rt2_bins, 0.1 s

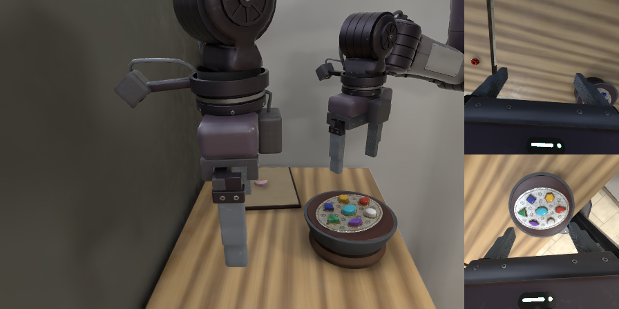R 295 -56 199, 0 0 -100, -78 -62 0, 88. L 486 195 259, 0 0 -100, 0 -100 0, 110. Base. Camera 458 473 461, 10 -90 -42, -99 -8 -7

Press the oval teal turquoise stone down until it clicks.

0 128 128 129 129 127 128 47 128 128 128 128 128 128 0 128 128 128
